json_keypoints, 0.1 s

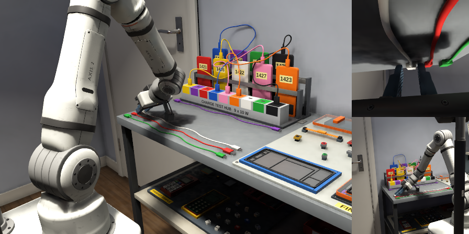R 479 277 796, 7 81 -58, -100 10 1, 23. Base. Camera -181 -621 1152, 63 70 -34, 72 -69 -7
{"arm": {"points": [470.1, 179.6, 865.4, 500.3, 275.1, 795.8, 457.2, 279.2, 796.4]}, "base": [0.0, 0.0, 0.000]}

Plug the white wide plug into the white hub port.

{"arm": {"points": [470.2, 180.8, 863.4, 500.4, 276.3, 793.9, 457.3, 280.5, 794.4]}, "base": [0.1, 0.0, 0.000]}
